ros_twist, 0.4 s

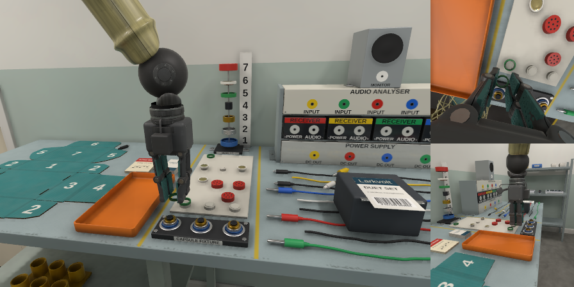R 482 -500 64, -1 -1 -100, -47 -88 1, 24. Base. Camera 5 -450 316, 91 -27 -31, -29 -96 -3

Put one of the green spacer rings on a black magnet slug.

twist: {linear: {x: 0.001, y: 0.009, z: 0.001}, angular: {x: -0.01, y: 0.00, z: 0.02}}
gripper: {position: 0.023}
cmd_vel: {linear: {x: 0.000, y: 0.000}, angular: {z: 0.000}}
